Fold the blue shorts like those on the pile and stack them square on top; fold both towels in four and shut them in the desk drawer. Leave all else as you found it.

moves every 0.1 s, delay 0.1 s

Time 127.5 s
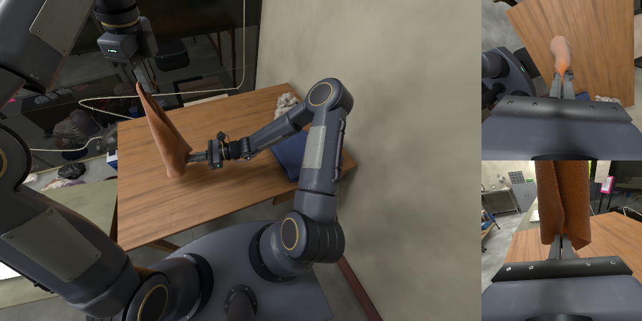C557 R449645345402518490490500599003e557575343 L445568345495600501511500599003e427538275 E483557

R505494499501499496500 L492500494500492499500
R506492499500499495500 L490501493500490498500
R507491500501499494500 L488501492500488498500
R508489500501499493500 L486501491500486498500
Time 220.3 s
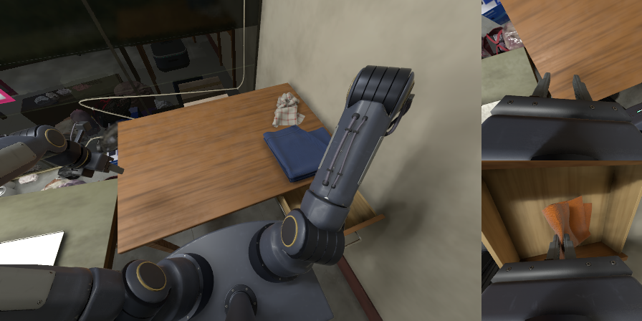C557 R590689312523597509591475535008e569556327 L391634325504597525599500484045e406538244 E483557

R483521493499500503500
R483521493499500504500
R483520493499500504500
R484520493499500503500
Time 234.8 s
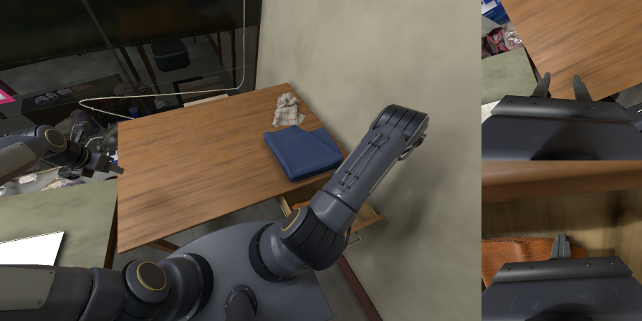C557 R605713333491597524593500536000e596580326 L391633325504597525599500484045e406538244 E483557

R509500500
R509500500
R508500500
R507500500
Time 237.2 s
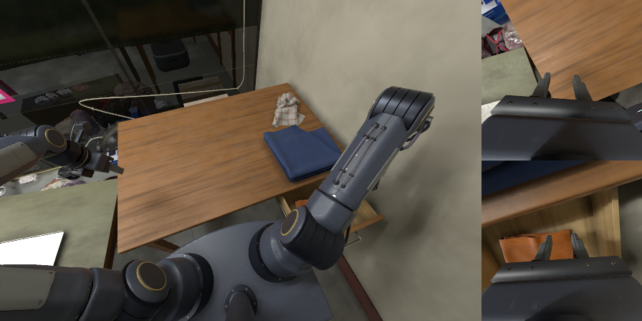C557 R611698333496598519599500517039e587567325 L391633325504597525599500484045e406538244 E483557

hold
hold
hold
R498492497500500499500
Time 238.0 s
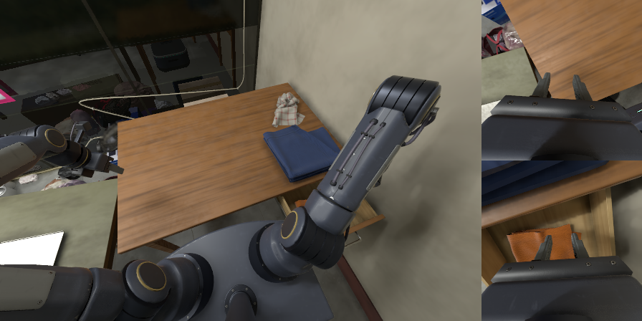C557 R608688331501599517599497516039e581559322 L391633325504597525599500484045e406538244 E483557

R488461490497501496500
R489464490497501496500
R490466491497500497500
R490466492498500497500
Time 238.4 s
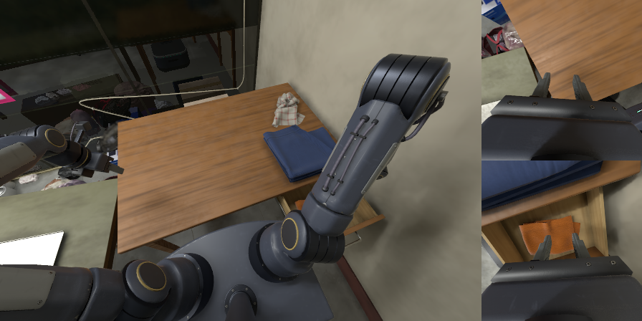C557 R603672327507599512599491515042e566545315 L391633325504597525599500485045e406538244 E483557

R491468492498500497503
R491469492498500497500
R493472493498500497500e461492492
R495479495e468497498
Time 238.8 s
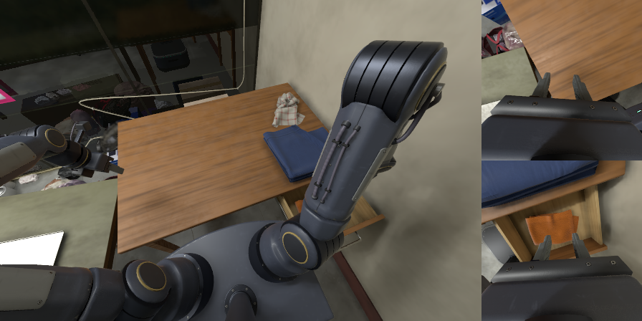C557 R599658324511599510598488515042e552537306 L391633325504597525599500485045e406538244 E483557

R497486497e478499499
R499494498500500499500e490499499
R500498499e496500500
Re499500501
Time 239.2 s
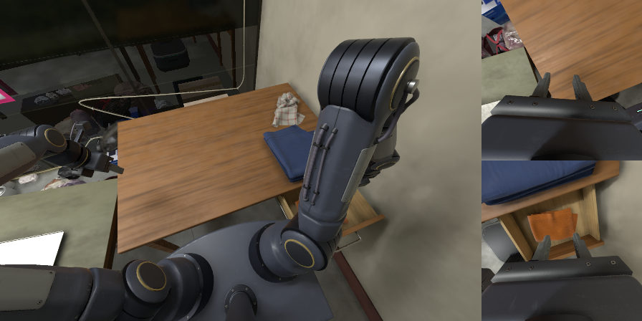C557 R598653323513599509598486515045e542536305 L391633325504597525599500484045e406538244 E483557

hold
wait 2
R501499500
R502499505501500499500
R504499514503499498500
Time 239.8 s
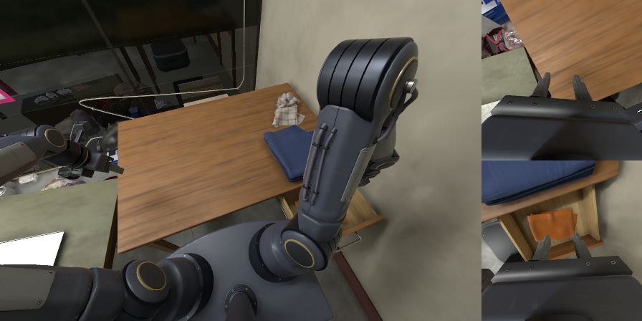C557 R598653323513599509598486515045e542536305 L391633325504597525599500484045e406538244 E483557

R507498524506497496500e502501502
R510496534509496494500e503502503
R511494543511496493500e503502505
R511492551512496492500e504503506
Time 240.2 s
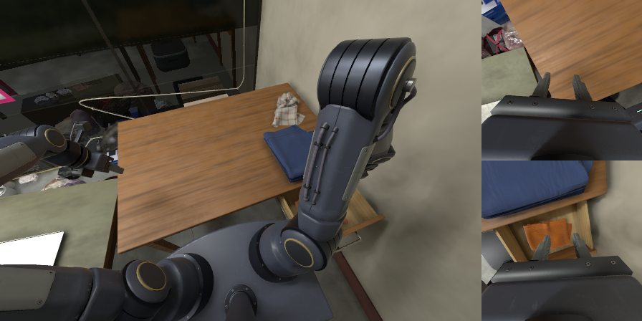C557 R601652333518597518596479517045e542536306 L391633325504597525599500484045e406538244 E483557

R510490558514497491500e505503506
R508487564515497491500e507504506
R506485566516498491500e508504506
R502483565516500491500e509504506
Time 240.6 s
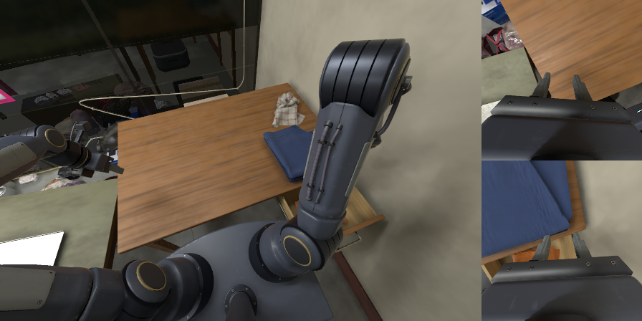C557 R605649358528589537592464516045e544538310 L391634325504597525599500484045e406538244 E483557

R498483562515502493500e510504506
R494483557513504495500e511504506
R490485552511507498500e512505506
R484487547510508501500e512505507
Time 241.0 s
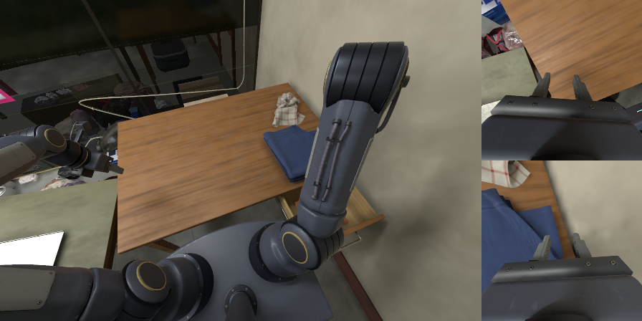C557 R604642385538575553588452505045e547540313 L391633325504597525599500484045e406538244 E483557

R478491542507509504500e511506508
R474495535504509507500e509507508
R470499526501508510500e509507507
R465501519499507512500e509506506
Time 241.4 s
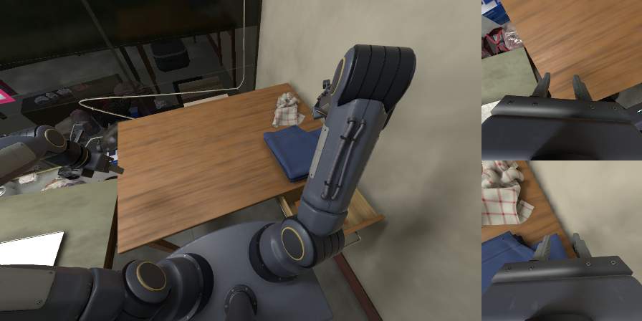C557 R595639403542572556590457488045e552543316 L391634325504597525599500484045e406538244 E483557

R462502515497505514500e510505506
R459502512496503515500
R458501509495502516500
R461499505495501515500
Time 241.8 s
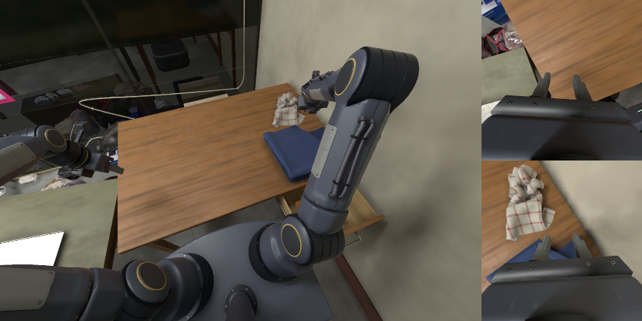C557 R579640411530582549595475482045e556545319 L391634325504597525599500484045e406538244 E483557

R463497504496500514500
R468496503497499512500
R475496501497498510500
R483497500498498507500
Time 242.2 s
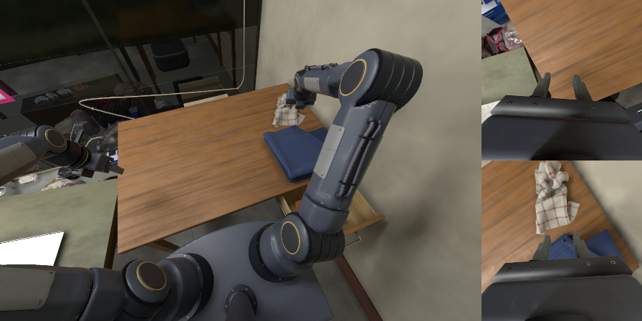C557 R563639413513589543598494483045e560547320 L391634325504597525599500484045e406538244 E483557

R491498500
R497499500500500501500
R500499499
hold
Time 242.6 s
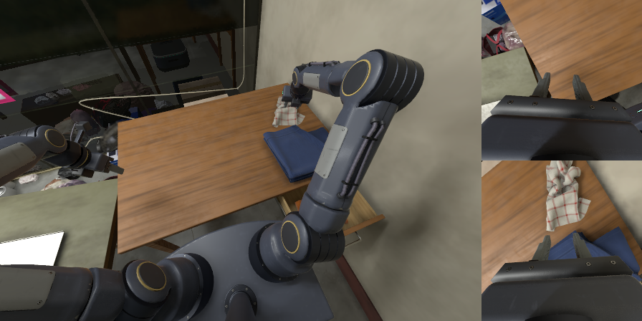C557 R558639413507591542599500484045e561548320 L391634325504597525599500484045e406538244 E483557

hold
R502502501500501500500
R505505504500502500500
R509509508500504500500
R512512511499507500500
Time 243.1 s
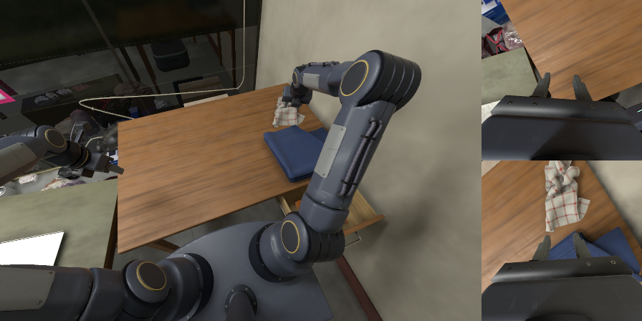C557 R559640414507591541599500483045e561549321 L391634325504597525599500484045e406538244 E483557

R515517514499509501500
R517520517499510501500
R519521518499510500500
R520522519499511500500
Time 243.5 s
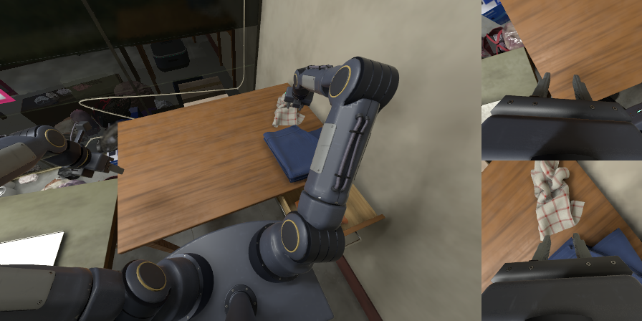C557 R565647421512592539596500471045e560555329 L391634325504597525599500484045e406538244 E483557

R521523520500511500500
R520523520500511500500
R519522519499511500500
R518521518499510501500
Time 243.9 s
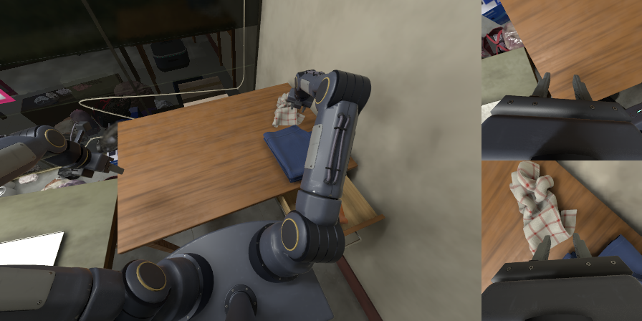C557 R574657429518592535590500456045e559568339 L391634325504597525599500484045e406538243 E483557

R515517515500508501500
R513514512500507500500
R509510509500505500500
R506506505500504500500
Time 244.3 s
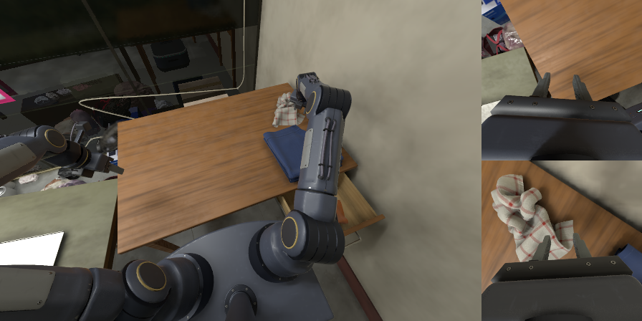C557 R580666436521593531583500444045e559582346 L391634325504597525599500484045e406538243 E483557

R503502502
hold
hold
hold
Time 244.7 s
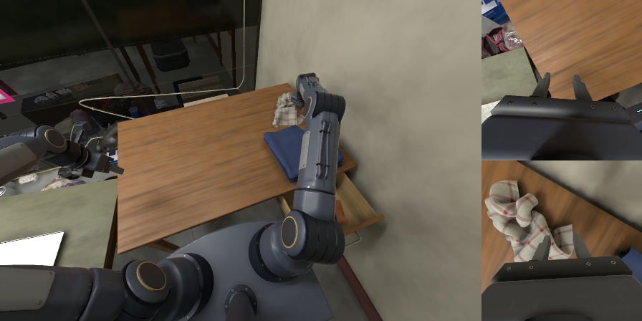C557 R582668438522593530581500441045e559587347 L391634325504597525599500484045e406538243 E483557

hold
R504502501501501500497
R508506502500502500496
R510510502500502500500
R509511502500502500500
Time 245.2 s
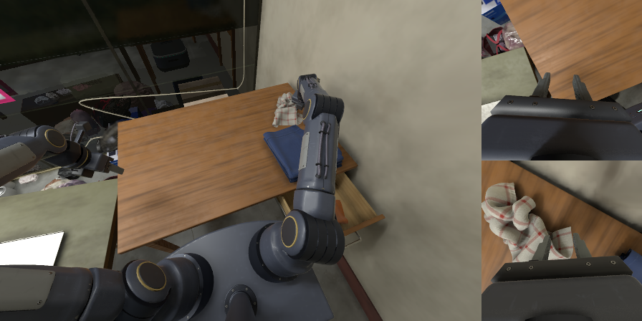C557 R584670439523593529580500440045e559589348 L391634325504597525599500484045e406538243 E483557

R506512502
R502511501
R500510500
R500509500
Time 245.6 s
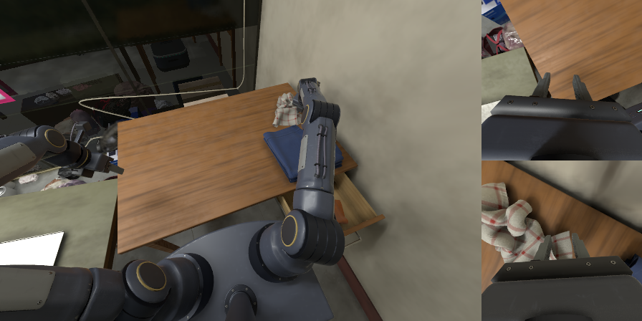C557 R586675440523593529579500439041e560595349 L391634325504597525599500484045e406538243 E483557

R499508500
R498507501
R497506502
R497505501
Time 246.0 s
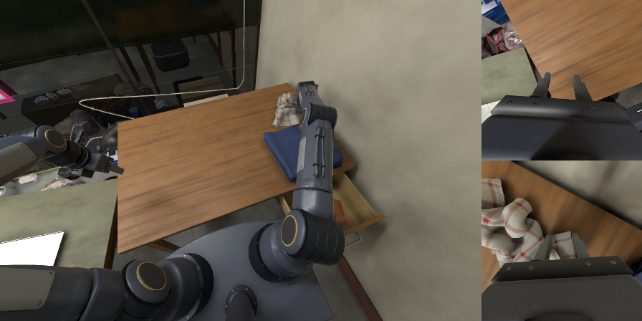C557 R586679441523593529579500439041e560599350 L391634325504597525599500484045e406538243 E483557

R497503501
R497503500
hold
hold
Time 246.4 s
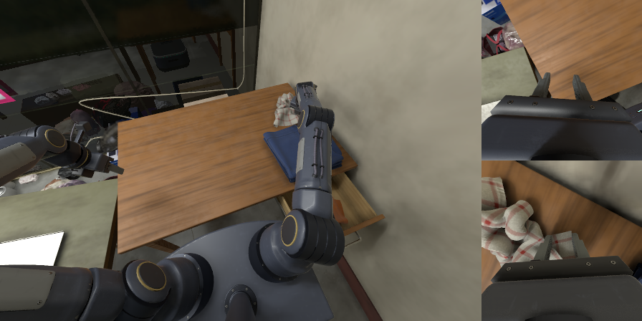C557 R585680442523593530579500438040e559601351 L391634325504597525599500484045e406538244 E483557

hold
hold
R499503498500500500497
hold
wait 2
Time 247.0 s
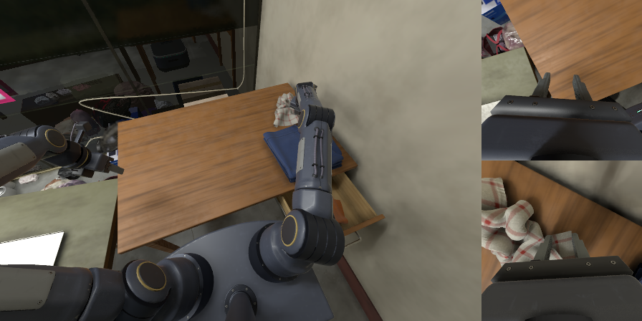C557 R585680442523592530579501438038e559601351 L391634325504597525599500484045e406538244 E483557

hold
hold
R500502498499500500495
hold
hold
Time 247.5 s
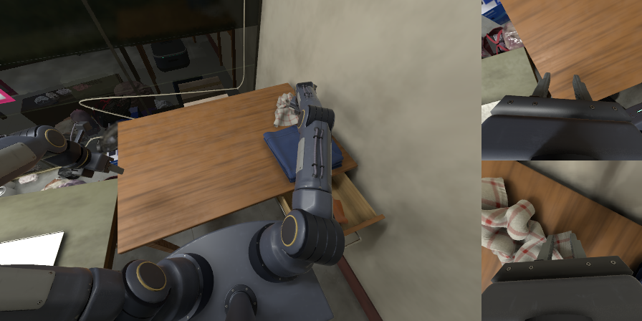C557 R585680442523593530579501438032e559601351 L391634325504597525599500484045e406538244 E483557

R501502497
R501502497499500499493
hold
hold
hold
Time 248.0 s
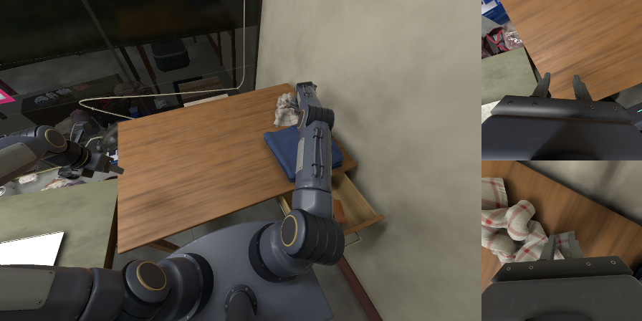C557 R585680442523593530579500438026e559601351 L391634325504597525599500484045e406538243 E483557

R501502497499500500495
hold
hold
R501502497500499500490
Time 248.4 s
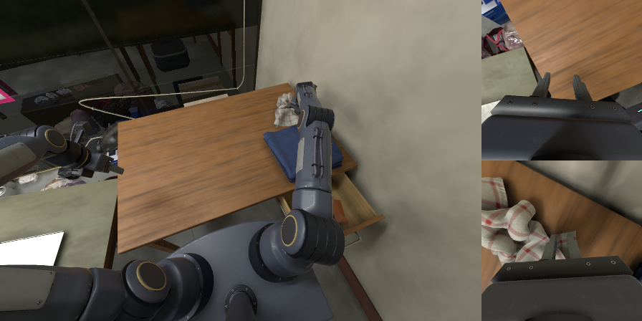C557 R585680442523593530579501438021e559601351 L391634325504597525599500484045e406538243 E483557

R501502497500499500490
R501502497499500499500
R501502498499500499497
hold
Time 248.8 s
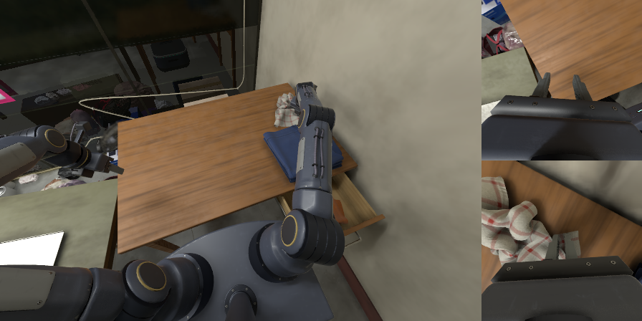C557 R585680442523593530579500439006e559600351 L391634325504597525599500484045e406538244 E483557

R501502497
R501502497499500500494
hold
hold
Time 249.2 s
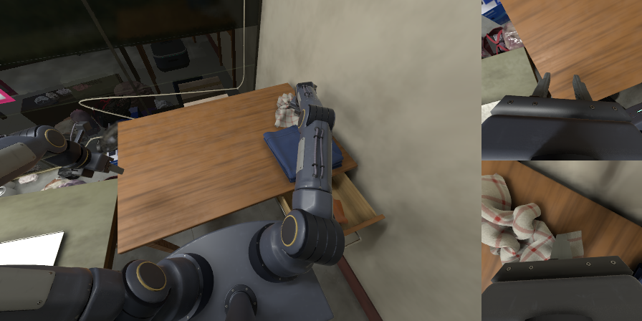C557 R585680442523593530579500439000e559600351 L391634325504597525599500484045e406538243 E483557

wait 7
R502500497
R502496497
R502491498
R502484498
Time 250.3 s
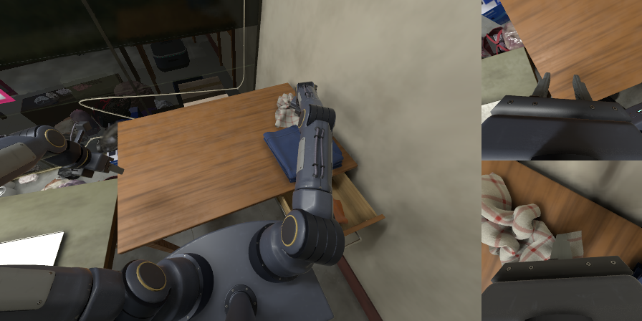C557 R585679441523593529579500439000e559600350 L391634325504597525599500484045e406538243 E483557

R502480498
R502479498
R502484498
R502488498
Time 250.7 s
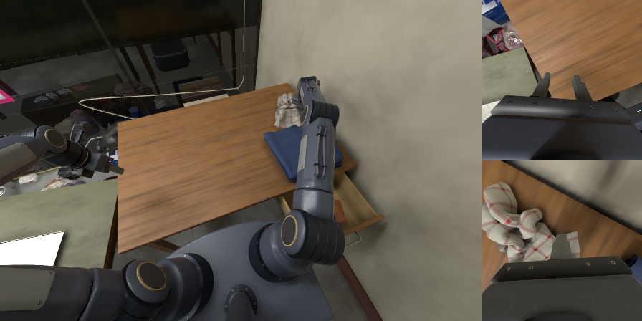C557 R586672441523593529579500439000e560595349 L391634325504597525599500484045e406538243 E483557

R501492498
hold
hold
R500500499500500500510
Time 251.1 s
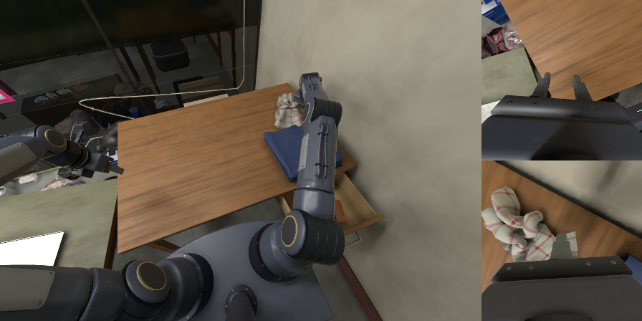C557 R587669441523593529579500439000e560593349 L391634325504597525599500484045e406538243 E483557

R501501498500500501508
R503502497501501501519
R506503496501501502500
R507504495501500503524
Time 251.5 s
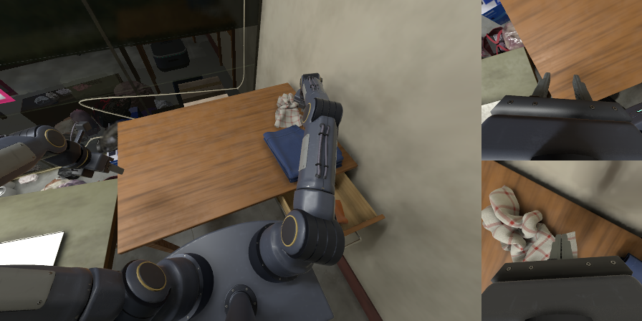C557 R587669440522593530579501438008e561593349 L391634325504597525599500484045e406538243 E483557

R507506494501500503500
R507507494501501503532
R506507496500501503500
R504506497500500502500
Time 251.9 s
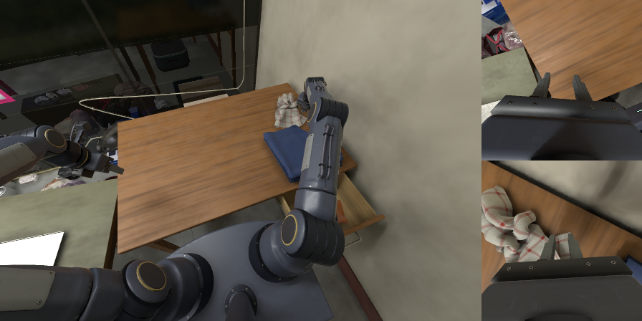C557 R590672439518593530578505438032e564592348 L391634325504597525599500484045e406538243 E483557

R502507498
R500508498
R499508499
R500508499
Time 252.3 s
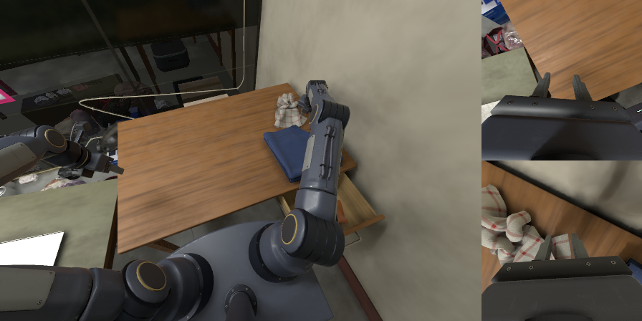C557 R591676438517594530578506438038e566594348 L391634325504597525599500484045e406538243 E483557

R500508499
R500507499
R500505499
R499503498
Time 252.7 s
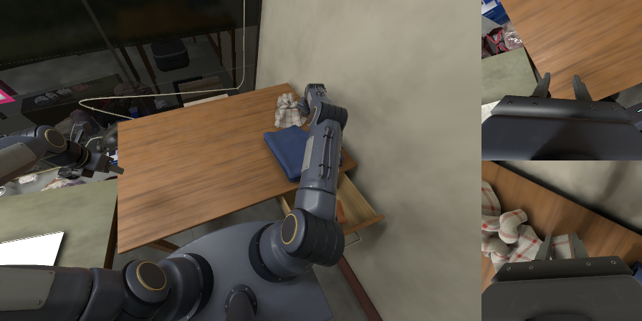C557 R591680438517594530578506438038e566597348 L391634325504597525599500484045e406538243 E483557

hold
hold
hold
R499502499500500501495
R498502499
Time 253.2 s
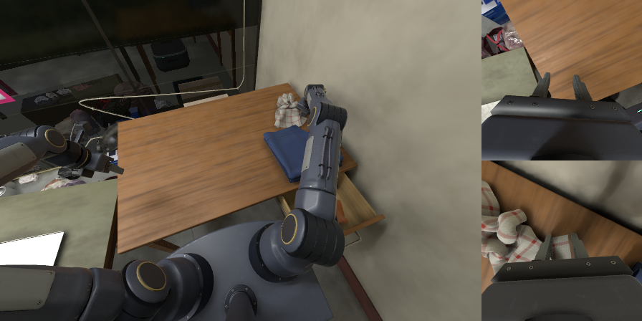C557 R592680438517594531578506438038e566597348 L391634325504597525599500484045e406538243 E483557

R498502500500500501490
R497502500
R496501501501499501493
R495501502
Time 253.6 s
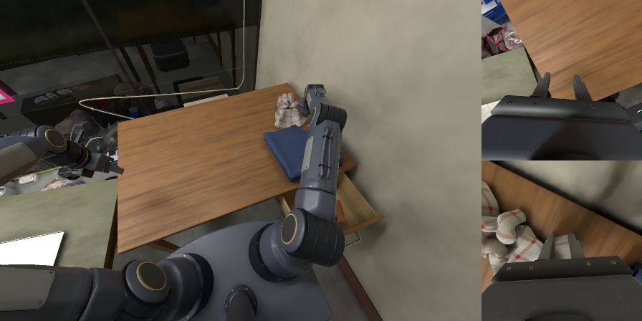C557 R591680438517594530578506438024e566598349 L391634325504597525599500484045e406538244 E483557

R495501502501500502490
R495501502501500502490
R497501501501499501495
R496501502501499501500
